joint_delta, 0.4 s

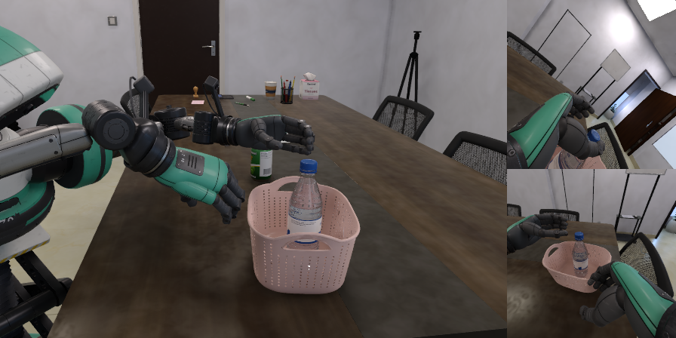R joints 130 20 -83 84 -76 54 -135, 588 144 179, -28 48 -83, 85 53 2, 41, tips 15 19 124, 21 75 125, 4 75 125, -12 76 122, -28 78 109. L joints -41 86 79 131 16 -47 156, 636 336 249, 88 -47 -10, -48 -87 -15, 55, tips 15 -12 125, 21 -82 125, 4 -82 125, -12 -86 121, -28 -89 109. Torso joints 47. Camera 969 -314 444, -51 79 -33, 84 55 2

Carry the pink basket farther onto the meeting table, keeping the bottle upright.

R500500500500500500500501t500499500i500500500m500500500l500500500 L510506513483567508431491t500496500i500505500m500505500r500507500l500508501
